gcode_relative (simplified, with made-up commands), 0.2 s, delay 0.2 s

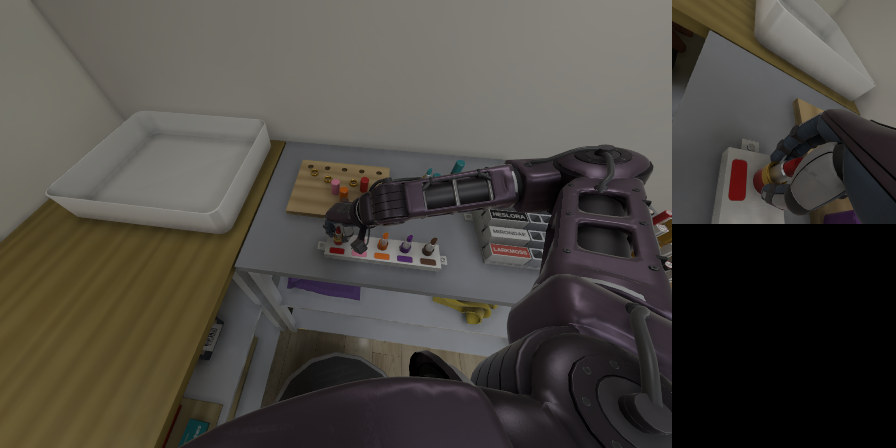R 420 -102 47, 1 1 -100, 79 62 1, 20, tips 12 22 105, 20 55 105, 5 55 105, -8 36 47, -18 35 43. Head -14 54. Camera 121 -20 527, 56 -14 -81, -25 -97 0

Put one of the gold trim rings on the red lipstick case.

G91 G1 X0.0 Y0.0 Z0.0 A0.0 B0.0 C0.0 S36.1
M100 (thumb) -0.1 -3.8 0.0
M100 (index) 0.0 4.9 0.0
M100 (middle) 0.0 4.9 0.0
M100 (ring) 0.1 -0.6 3.3
M100 (little) -0.5 0.3 1.8
